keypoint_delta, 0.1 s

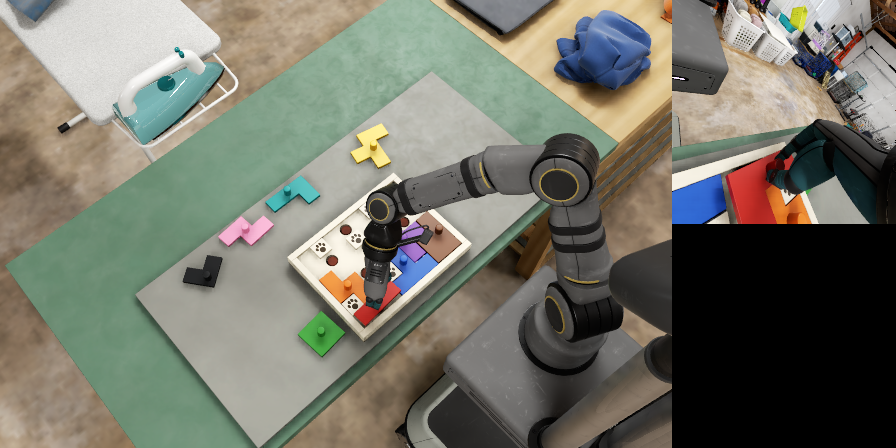R 42 1248 486, 0 100 0, -29 0 -96, 5, tips 13 25 104, 14 49 106, 5 38 52. Base. Camera 1323, -3 89 46, 100 3 0

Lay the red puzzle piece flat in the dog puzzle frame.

R501502500498500494501500504t501512496i502488496m500499501 B500500500
